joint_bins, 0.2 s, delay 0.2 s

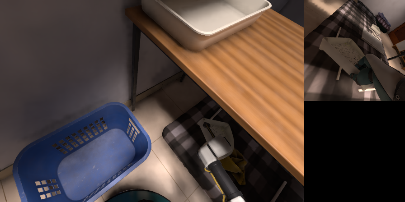R joints 9 30 90 -7 -69 94, 379 -501 271, -3 5 -100, 15 -99 -6, 0, tips 16 42 124, 19 55 126, 3 50 124, -12 47 121, -28 50 110. Torso joints 13. Base. Head -16 31. Camera 315 -29 1020, 46 -24 -85, -25 -96 14

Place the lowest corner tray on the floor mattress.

124 121 135 121 125 129 0 128 128 128 128 128 128 128 128 128 128 128 128 128 128 128 128 128 128 128 128 128
